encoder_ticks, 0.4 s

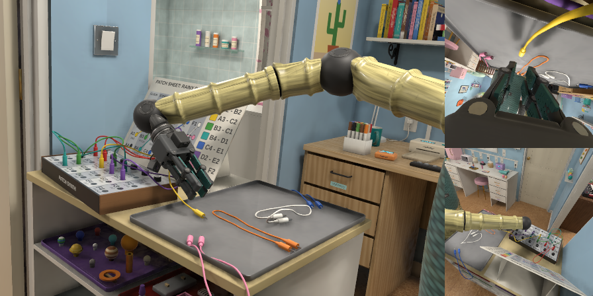R joints 102 12 61 68 -27 -110 48, 713 22 892, -83 -1 -56, 2 -100 -1, 22. Torso joints 534. Base. Camera -20 678 1217, 69 -68 -23, -69 -72 8
3205,2184,2742,2819,1736,800,2593,22,534,0,0,2048

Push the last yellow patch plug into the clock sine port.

3202,2182,2739,2818,1736,801,2591,16,534,0,0,2048
